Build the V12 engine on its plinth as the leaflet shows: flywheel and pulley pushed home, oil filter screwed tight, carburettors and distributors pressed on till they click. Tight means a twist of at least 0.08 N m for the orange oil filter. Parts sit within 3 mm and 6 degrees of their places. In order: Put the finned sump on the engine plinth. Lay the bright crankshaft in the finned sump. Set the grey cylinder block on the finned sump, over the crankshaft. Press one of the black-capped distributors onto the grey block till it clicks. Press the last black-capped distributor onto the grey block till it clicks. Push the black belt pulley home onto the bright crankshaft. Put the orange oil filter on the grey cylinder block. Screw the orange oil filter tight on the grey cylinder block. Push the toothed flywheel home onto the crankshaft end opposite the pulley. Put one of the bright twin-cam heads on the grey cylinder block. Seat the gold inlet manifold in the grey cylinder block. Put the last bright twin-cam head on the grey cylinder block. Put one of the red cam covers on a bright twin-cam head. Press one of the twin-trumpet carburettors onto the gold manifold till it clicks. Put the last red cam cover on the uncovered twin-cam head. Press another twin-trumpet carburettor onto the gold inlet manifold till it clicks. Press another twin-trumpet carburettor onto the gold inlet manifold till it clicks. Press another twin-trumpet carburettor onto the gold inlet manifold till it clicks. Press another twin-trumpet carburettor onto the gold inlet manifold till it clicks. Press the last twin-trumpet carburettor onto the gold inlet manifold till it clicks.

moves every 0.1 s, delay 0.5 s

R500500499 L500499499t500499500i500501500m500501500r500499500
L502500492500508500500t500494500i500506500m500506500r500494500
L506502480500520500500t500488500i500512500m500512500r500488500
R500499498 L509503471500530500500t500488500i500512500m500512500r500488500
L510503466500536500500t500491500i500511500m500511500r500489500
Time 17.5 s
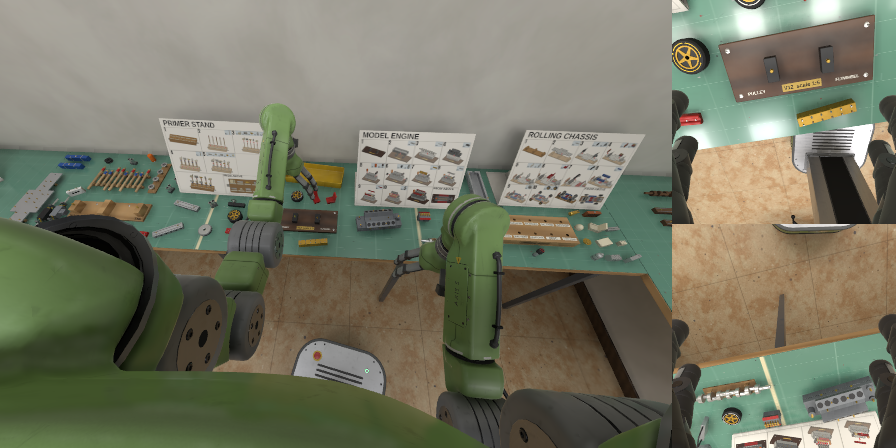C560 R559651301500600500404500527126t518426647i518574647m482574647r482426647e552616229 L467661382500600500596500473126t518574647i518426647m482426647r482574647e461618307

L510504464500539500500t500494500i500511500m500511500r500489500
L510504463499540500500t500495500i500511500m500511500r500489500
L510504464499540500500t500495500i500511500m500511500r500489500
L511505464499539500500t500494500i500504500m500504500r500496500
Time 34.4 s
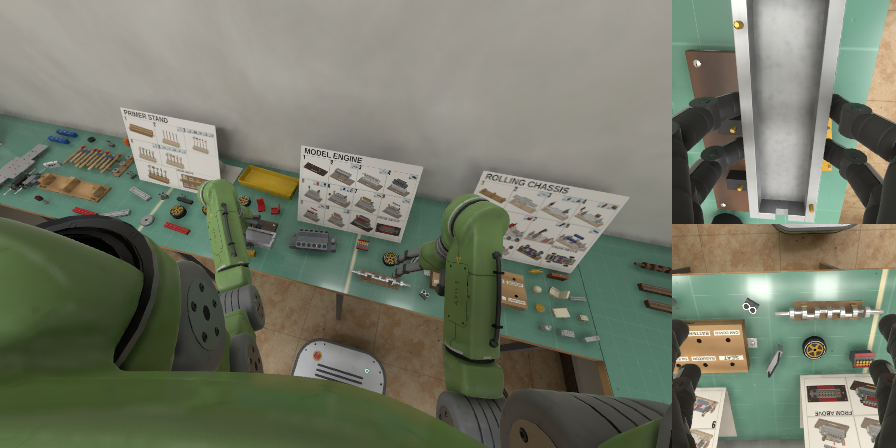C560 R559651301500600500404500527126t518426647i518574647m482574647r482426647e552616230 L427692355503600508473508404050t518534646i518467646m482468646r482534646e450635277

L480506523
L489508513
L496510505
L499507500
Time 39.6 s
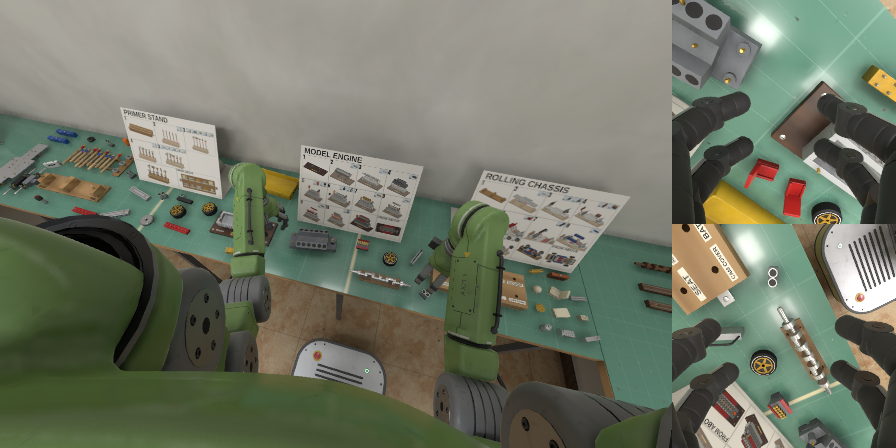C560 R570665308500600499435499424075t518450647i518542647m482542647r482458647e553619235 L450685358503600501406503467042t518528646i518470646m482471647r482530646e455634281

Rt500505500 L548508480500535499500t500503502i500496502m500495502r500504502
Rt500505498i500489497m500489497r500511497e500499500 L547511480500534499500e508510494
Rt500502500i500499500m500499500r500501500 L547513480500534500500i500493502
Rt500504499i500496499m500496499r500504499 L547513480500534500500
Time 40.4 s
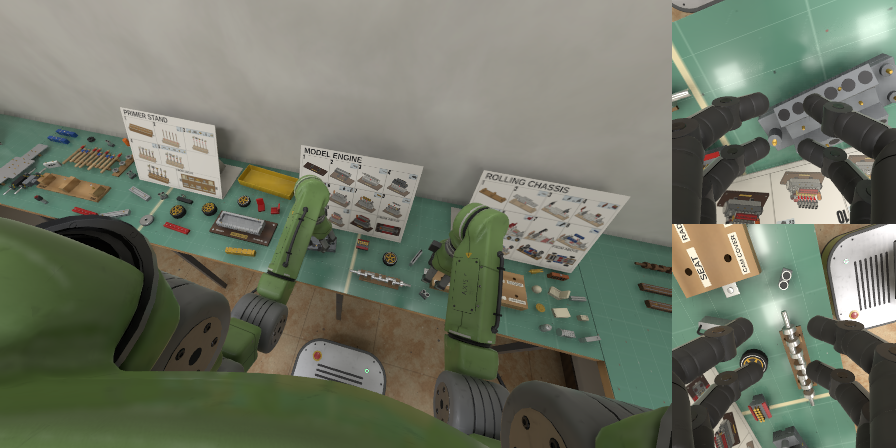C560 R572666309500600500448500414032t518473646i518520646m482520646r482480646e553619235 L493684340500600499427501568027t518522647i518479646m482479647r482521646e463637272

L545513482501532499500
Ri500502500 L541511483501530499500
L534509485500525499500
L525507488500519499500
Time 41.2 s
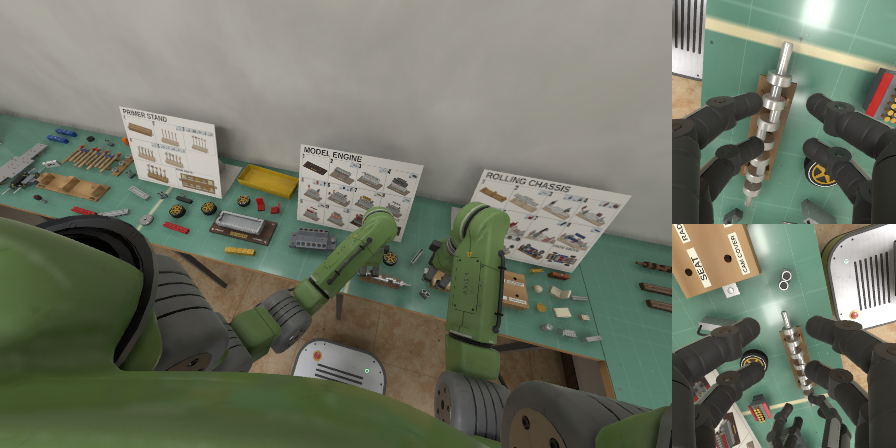C560 R572666309500600500448500414031t518476646i518524647m482523647r482477647e553619235 L532695324499600500515500599029t518523647i518477647m482477647r482523647e476639274

hold
hold
L498500499
R499499498 L498500500
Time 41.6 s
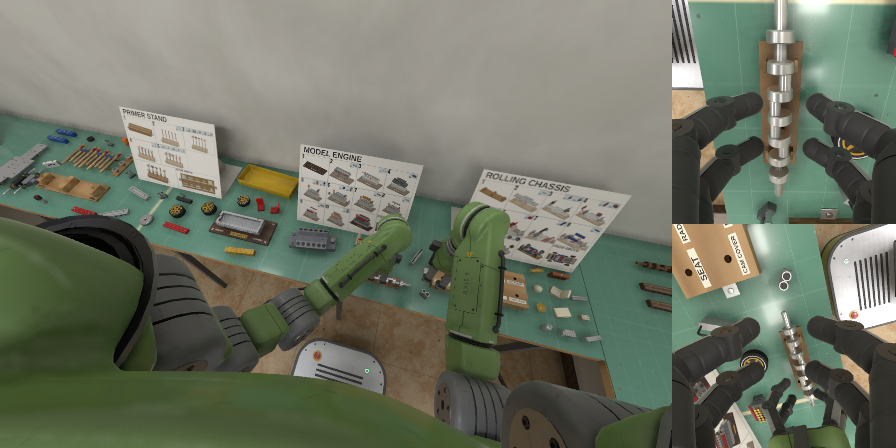C560 R571666309500600500448500414032t518476646i518524647m482523647r482477647e553619235 L537697322499600500528500596029t518523647i518477647m482477647r482523647e477639274

hold
hold
hold
L505508495
L511517492
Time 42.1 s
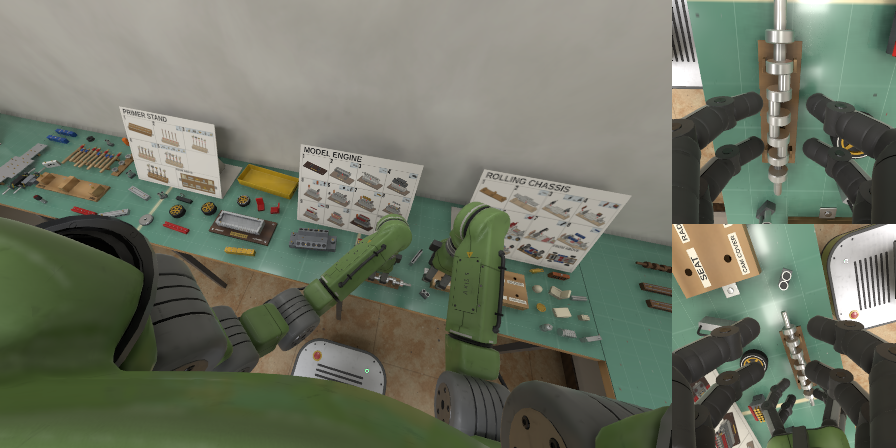C560 R572666309500600500448500414032t518476646i518524647m482523647r482477647e553619235 L537697322500600500528500596029t518523647i518477647m482477647r482523647e477639274

L510519493
L505516496
L501515498
L500514499
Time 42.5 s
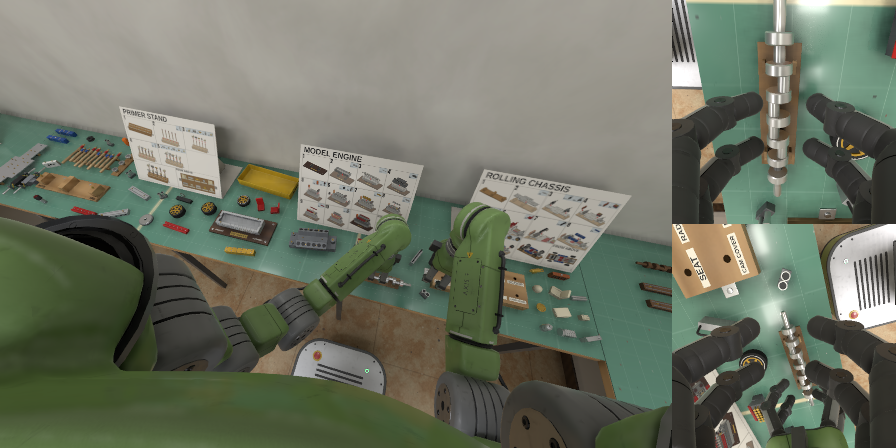C560 R572666309500600500448500414032t518476646i518524647m482523647r482477647e553618235 L538698322499600500528500596029t518523647i518477647m482477647r482523647e478639274

L499508499
hold
hold
hold
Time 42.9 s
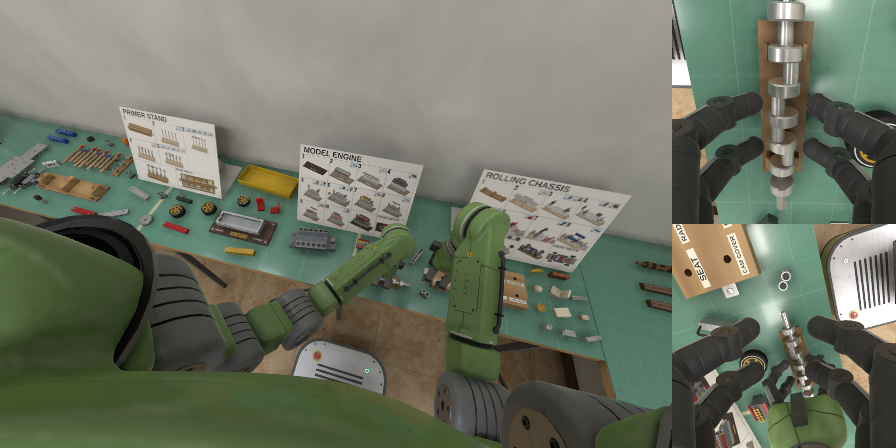C560 R571666309500600500448500414032t518476646i518524647m482523647r482477647e552618235 L541705320499600500528501596029t518523647i518477647m482477647r482523647e479639274

Lt500494500i500505500m500505500r500495500
hold
Li500505500m500506500r500495500
Lt500497499i500504499m500505499r500496499
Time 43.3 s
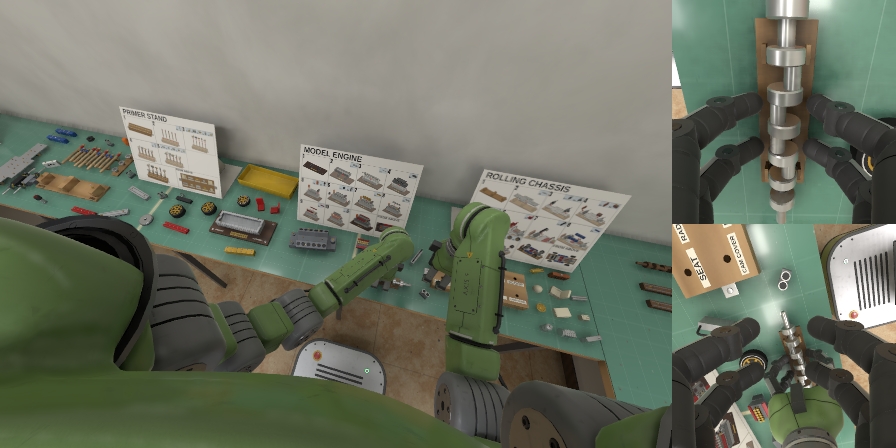C560 R571666309500600500448500414032t518476646i518524647m482523647r482477647e553618235 L541708320500600500528500596029t518523647i518477647m482477647r482523647e479640274

Lt500494497i500508497m500509497r500492497
Li500507497m500507497
L498492500i500506498r500493498
L497478500i500507498m500508497r500492498
L488472504500493500500r500492497
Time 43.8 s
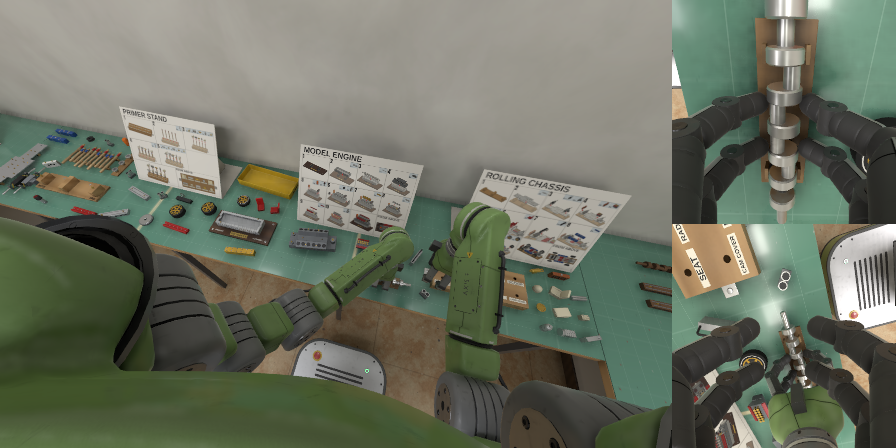C560 R571666309500600500448500414032t518476646i518524647m482523647r482477647e553618235 L541708320500600500528500596020t518518647i518481647m482481647r482519647e479640274

L472477511500481500500t500495499i500508498m500509497r500491497
L459484516500471500500
L453489518500467500500i500508497m500510497
L451491519500466500500t500495498
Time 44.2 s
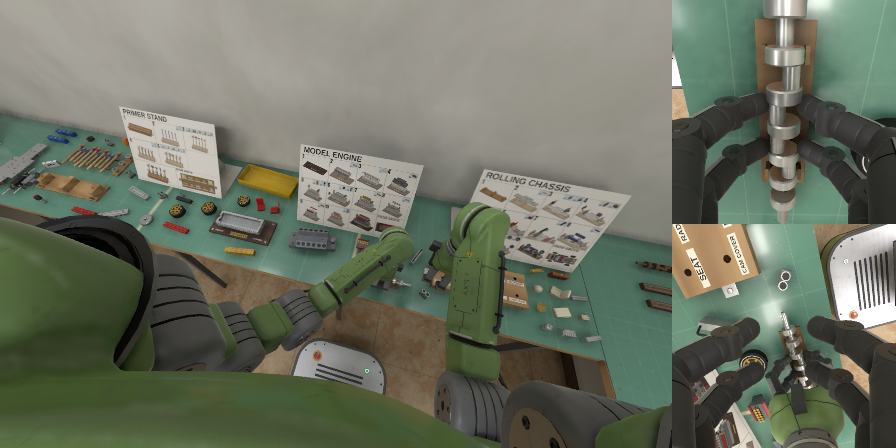C560 R571666309500600500448500414032t518476646i518524647m482523647r482477647e553618235 L540706320499600500527500596017t518516646i518483646m482482646r482518646e478640274

L450491520500466501500i500507497m500508497r500492497
L451491519500466501500t500496499i500506498r500493498
L451491519500466501500m500507498
L451491519500466501500m500508497r500492497
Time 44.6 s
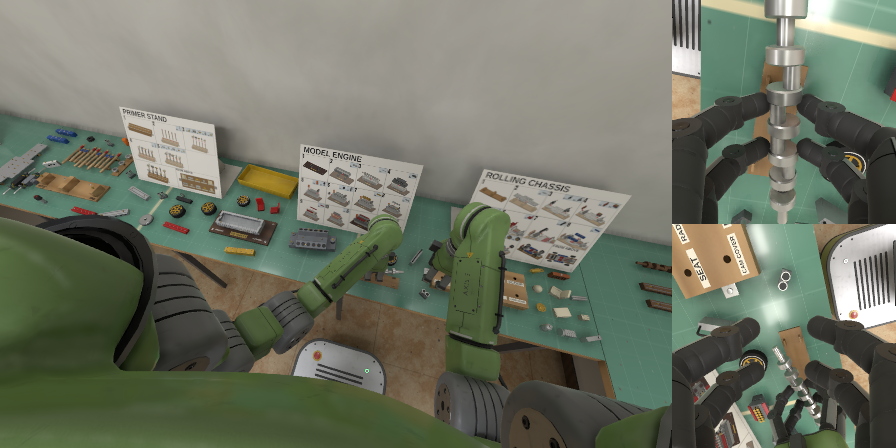C560 R571666309500600500448500414032t518476646i518524647m482523647r482477647e552618235 L530698324500600500503500600017t518516646i518483646m482482646r482518646e473639273

L451491519500466501500
L451492519501466501500i500505499m500506498r500493498
L451493519501466501500t501497498r500494498
L451493520500466501500i500504498m500505498r500495498
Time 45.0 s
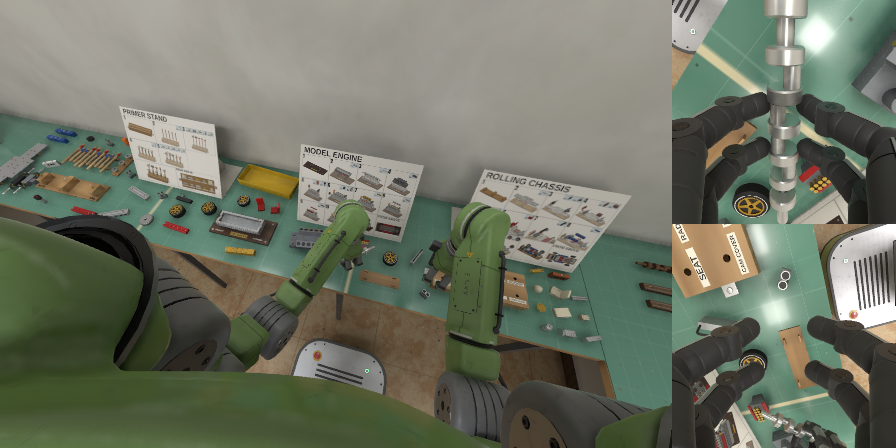C560 R572666309500600500448500414032t518476646i518524647m482523647r482477647e553618235 L507693334501600500448501586017t518516646i518483646m482483646r482518646e464639270

L451494519500466501500t500498499
L451496519500466501500t500497499i500506498m500507498r500493498
L451497520500466501500t500495499i500508498m500509497r500490497
L451498520500466501500
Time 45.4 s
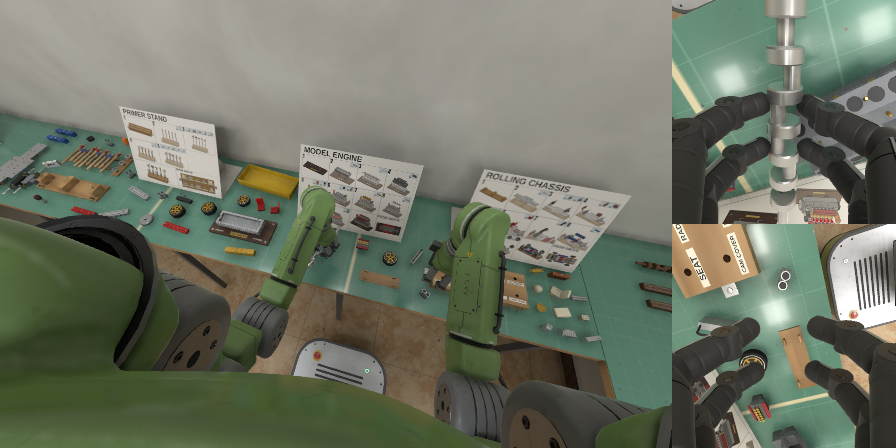C560 R572666309500600500448500414032t518476646i518524647m482523647r482477647e553618235 L486690343501600500413501550017t518516647i518483646m482483646r482518646e461637271

L450499519501466501500t500495498
L450499519501466502500r500491497
L451499519500467501500i500506497m500508497r500492497
L451499519500467501500t501496499i500506498
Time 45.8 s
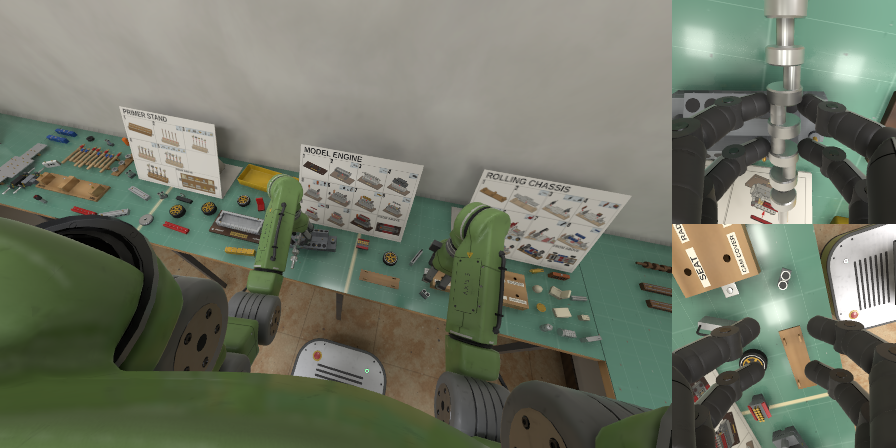C560 R572666309500600500448500414032t518476646i518524647m482523647r482477647e553618235 L468689351501600499400501507017t518516646i518483646m482483646r482518646e459635275

L452498519501466501500t501495498i500507497r500491497
L453498519501466501500m500509497
R500500499 L454498519501468501500t500495498
L460499516501472501500r500490496
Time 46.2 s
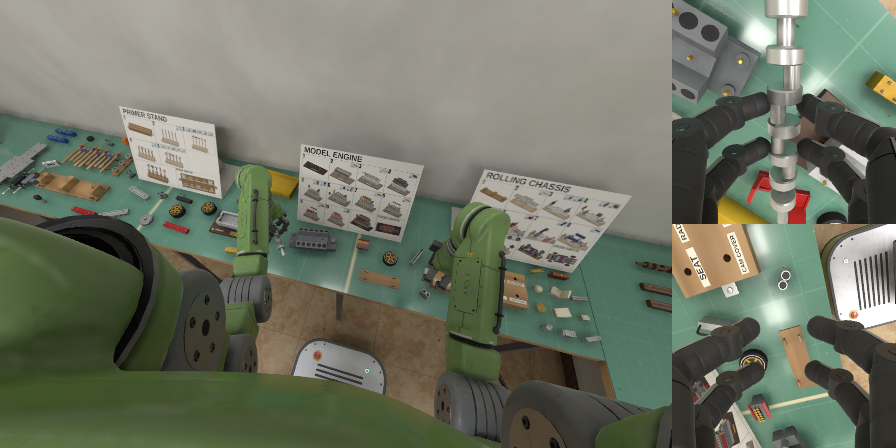C560 R572666309500600500448500414032t518476646i518524647m482523647r482477647e553618235 L444688361500600499412500452016t518516646i518483646m482483646r482518646e452631286

L469502512501478501500
L481507508500486501500
L492512503
L498512500501499501500
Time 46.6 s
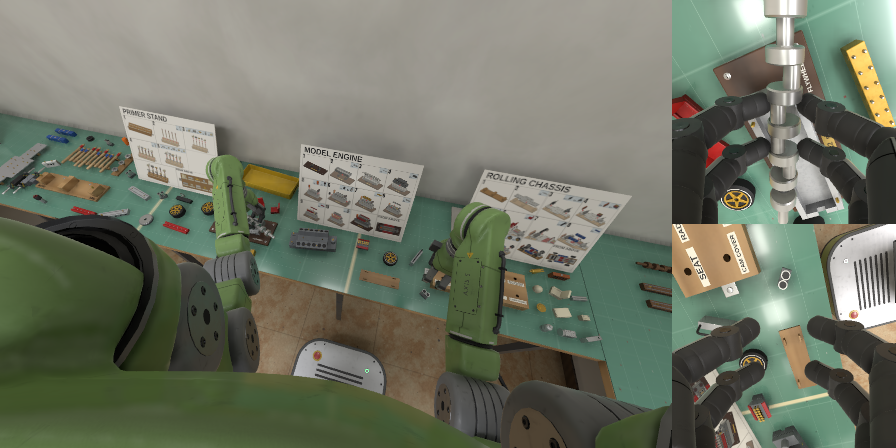C560 R572666309500600500448501414032t518476646i518524647m482523647r482477647e553618235 L423689369501600499447499415016t519516646i518483646m482483646r482518646e444626297

L501506499
hold
hold
hold
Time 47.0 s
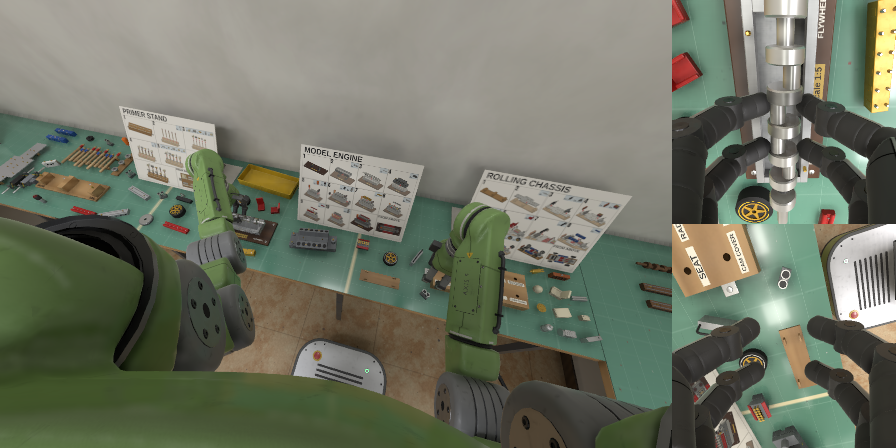C560 R572666309500600500448501414032t518476646i518524647m482523647r482477647e553619235 L412691374501600498472499404016t518516646i518483646m482483646r482518646e439623303

hold
hold
L502498499
hold
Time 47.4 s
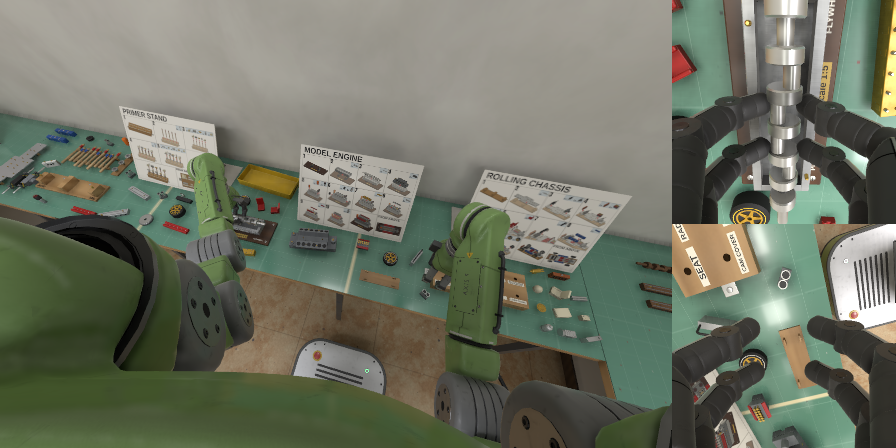C560 R572666309500600500448500414032t518476646i518524647m482523647r482477647e553619235 L411694374500600499473499404016t518516646i518483646m482483646r482518646e439624303

hold
L501499498
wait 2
L500500499
L500501499500501499500
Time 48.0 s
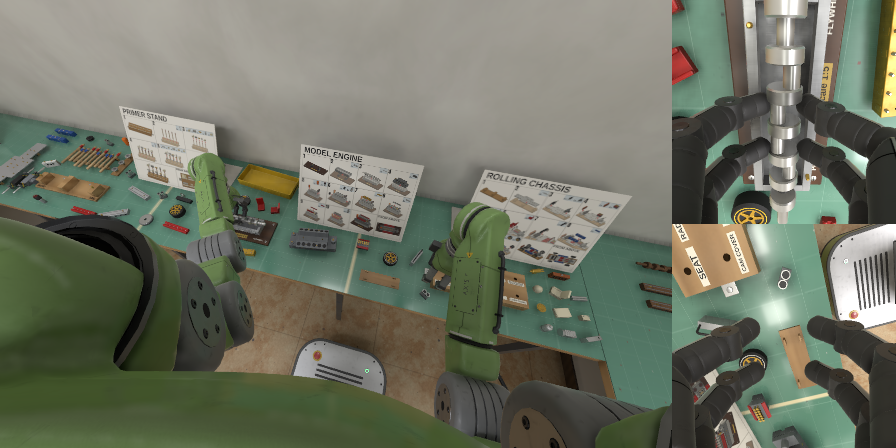C560 R572666309500600500448500414032t518476646i518524647m482523647r482477647e553618235 L411694374500600499473499404016t518516646i518483646m482483646r482518646e439624303

L501502499
L501503499
L500503499
L500503499
L501503499
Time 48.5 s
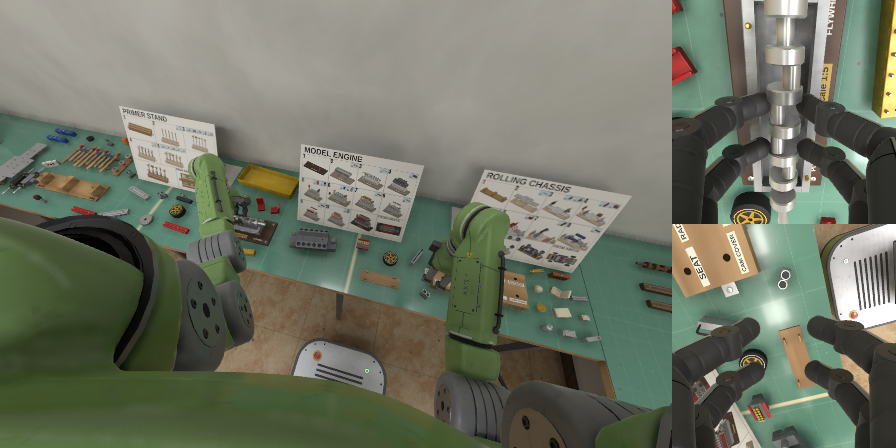C560 R572666309500600500448500414032t518476646i518524647m482523647r482477647e553619235 L411695374501600499472499404016t518516646i518483646m482483646r482518646e439624303

L501502499
L501501498
hold
hold
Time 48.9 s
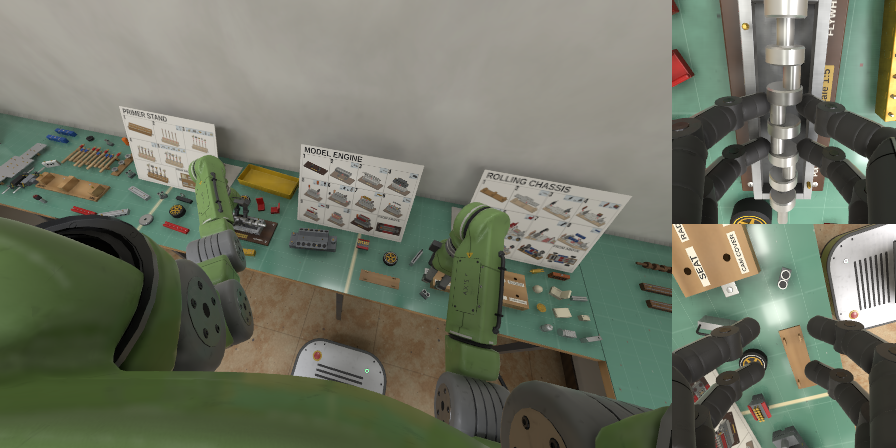C560 R572666309500600500448500414032t518476646i518524647m482523647r482477647e553619235 L411696374501600499472499404016t518516646i518483646m482483646r482518646e439624303

L501501499
L500501499
hold
hold
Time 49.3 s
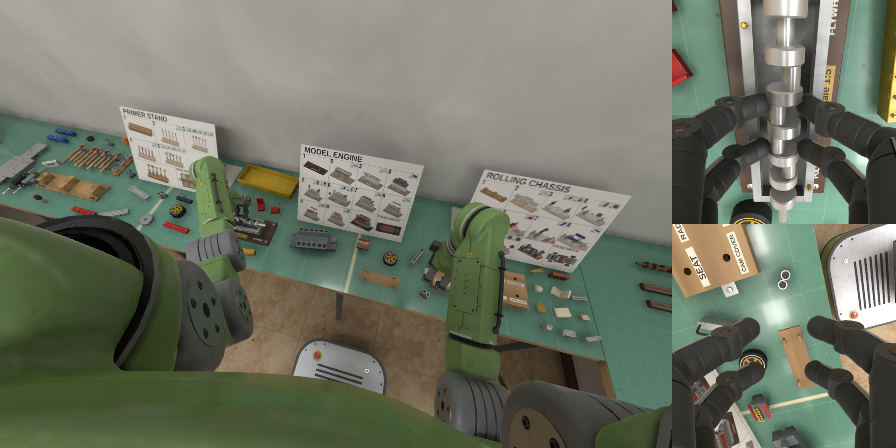C560 R572666309500600500448500414032t518476646i518524647m482523647r482477647e553619235 L411697375501600499472500404016t518515646i518483645m482483646r482518646e438624304

hold
L499501499
L498501499
hold
L499501498500500500500
hold
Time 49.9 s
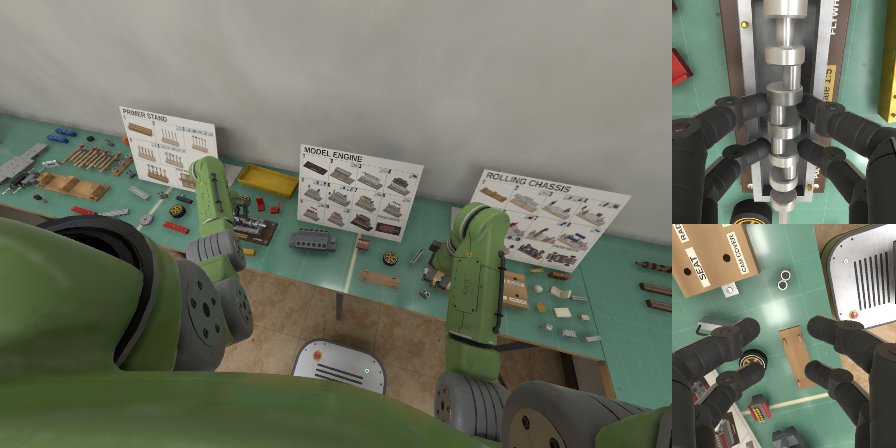C560 R572666309500600500448500414032t518476646i518524647m482523647r482477647e553619235 L411697375501600499472500404016t518516646i518484645m482483646r482518646e438624304

hold
L500499499
hold
hold
hold
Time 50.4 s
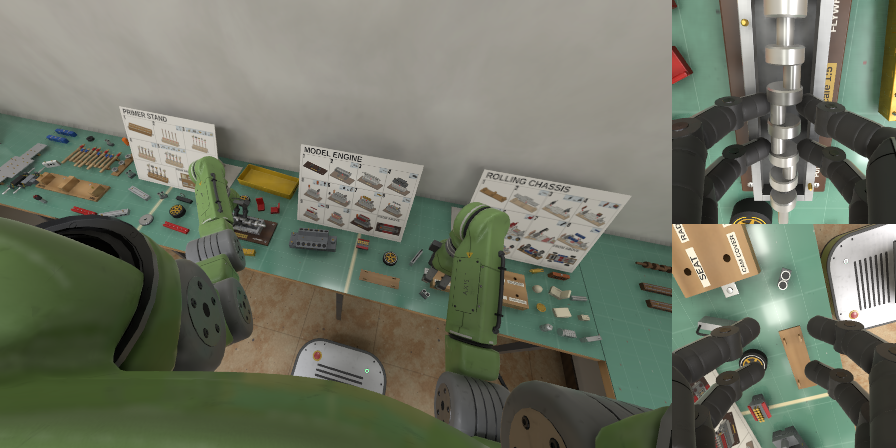C560 R571666309500600500448500414032t518476646i518524647m482523647r482477647e553619235 L410697375501600500472500404016t518515646i518484645m482483646r482518646e438624304

hold
L500499499
hold
hold
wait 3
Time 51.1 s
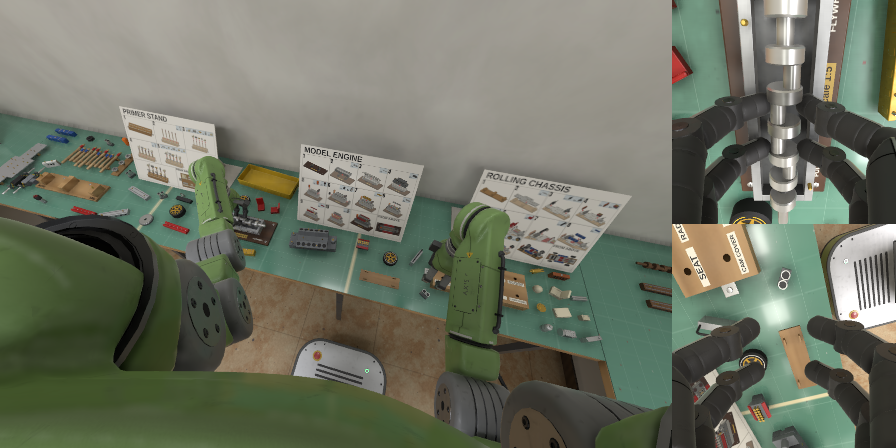C560 R572666309500600500448500414032t518476646i518524647m482523647r482477647e553619235 L410697375501600499472500404016t518516646i518483646m482483646r482518646e438624304

hold
Lt500497499i499506499m499507498r499492498
Lt500499499i500502499m500503499r500497499
Lt500501500i500499500m500499500r500501500
Lt500501500r500501500
Lt500502500i500498500m500498500r500502500
Lt500502500i500498500m500497500r500502500
Lt500504500i500497500m500496500r500504500
Lm500495500r500504500
Lt500504500r500505500
Lt500504501m500495501
Lr500504501
Lm500496501
